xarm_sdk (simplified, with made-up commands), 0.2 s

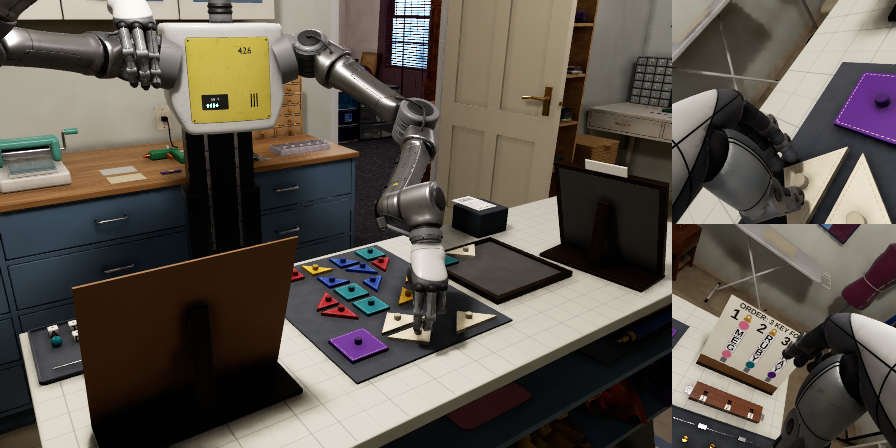R 531 -240 1318, 0 0 -100, 100 0 0, 104, tips 9 -10 133, 25 112 135, 7 113 135, -11 113 131. L 796 197 867, 0 0 -100, -94 34 0, 24, tips 15 -30 134, 26 -71 136, 7 -70 135, -11 -43 71. Base. Camera 1603 -327 1423, -86 37 -35, 39 92 0
right.set_servo_cartesian([531.1, -239.6, 1317.9, -179.9, 0.0, 90.0])
right.set_gripper_position(850)
right.move_thumb(8.8, -10.0, 133.1)
right.move_index(24.9, 112.2, 134.9)
right.move_middle(6.5, 112.7, 135.3)
right.move_ring(-11.4, 113.1, 131.3)
left.set_servo_cartesian([796.2, 196.9, 866.5, -179.7, -0.1, -110.0])
left.set_gripper_position(200)
left.move_thumb(15.2, -30.2, 134.4)
left.move_index(25.9, -71.0, 135.7)
left.move_middle(7.2, -70.5, 135.0)
left.move_ring(-10.8, -43.5, 71.4)
base.move(0.0, 0.0, 0.0)

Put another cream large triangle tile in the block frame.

right.set_servo_cartesian([531.1, -239.5, 1318.0, -179.9, 0.0, 90.0])
left.set_servo_cartesian([796.5, 196.8, 863.5, -179.7, -0.1, -110.0])
left.set_gripper_position(188)
left.move_thumb(15.6, -32.2, 134.4)
left.move_index(25.9, -68.4, 135.7)
left.move_middle(7.2, -68.9, 135.0)
left.move_ring(-10.8, -43.5, 71.5)
